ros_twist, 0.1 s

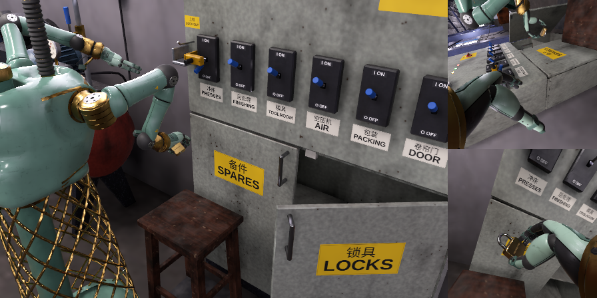R 397 -130 820, 45 29 -84, 88 -31 37, 34, tips 12 15 105, 18 62 105, 3 62 105. L 454 166 1041, 82 0 -57, 0 100 0, 81, tips 13 10 103, 18 -89 104, 3 -90 105. Camera -468 -1043 1498, 68 55 -48, 63 -78 -1

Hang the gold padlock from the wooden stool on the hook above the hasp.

right_twist: {linear: {x: 0.001, y: 0.021, z: 0.102}, angular: {x: 0.31, y: -0.10, z: -0.64}}
right_gripper: {position: 0.019}
right_thumb: {thumb_x: 0.000, thumb_y: 0.000, thumb_z: 0.000}
right_index: {index_x: 0.000, index_y: 0.000, index_z: 0.000}
right_middle: {middle_x: 0.000, middle_y: 0.000, middle_z: 0.000}
left_twist: {linear: {x: 0.000, y: 0.000, z: 0.000}, angular: {x: 0.00, y: 0.00, z: 0.00}}
left_gripper: {position: 0.081}
left_thumb: {thumb_x: 0.000, thumb_y: 0.000, thumb_z: 0.000}
left_index: {index_x: 0.000, index_y: 0.000, index_z: 0.000}
left_middle: {middle_x: 0.000, middle_y: 0.000, middle_z: 0.000}
